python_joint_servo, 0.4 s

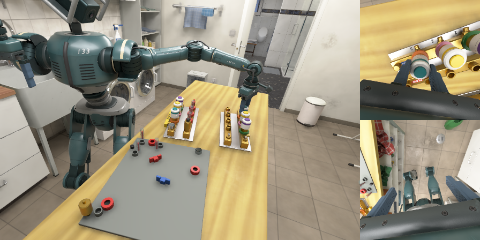R joints 122 27 -88 107 -58 97 -98, 347 -63 1152, 0 0 -100, 0 -100 0, 110. L joints 74 121 -92 57 -75 82 -18, 16 784 953, 0 0 -100, 74 -67 0, 39. Torso joints 384. Base. Camera 870 473 1383, -85 -1 -52, -5 100 6
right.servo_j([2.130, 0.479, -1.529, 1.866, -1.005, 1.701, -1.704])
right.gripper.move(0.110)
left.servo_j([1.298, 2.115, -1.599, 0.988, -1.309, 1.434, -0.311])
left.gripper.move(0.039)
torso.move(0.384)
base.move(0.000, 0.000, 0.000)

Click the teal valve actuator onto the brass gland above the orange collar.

left.gripper.move(0.052)
